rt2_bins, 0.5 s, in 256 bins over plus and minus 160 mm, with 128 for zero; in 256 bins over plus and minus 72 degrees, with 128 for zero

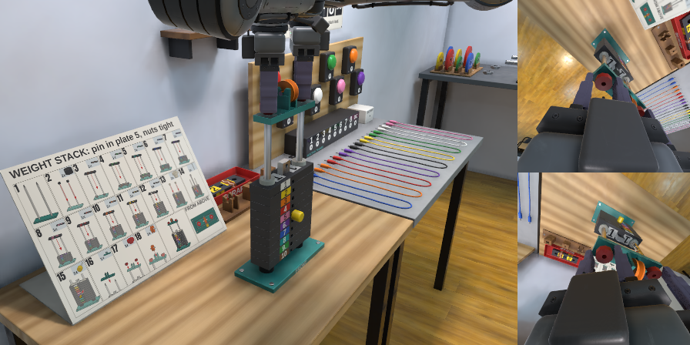R 200 -53 369, 0 0 -100, -59 81 0, 39. L 200 64 370, 0 0 -100, 59 -81 0, 39. Base. Camera -250 715 577, 54 -74 -40, -81 -59 0

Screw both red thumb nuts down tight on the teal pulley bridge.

0 128 128 128 128 128 128 255 128 128 128 128 128 128 250 128 128 128
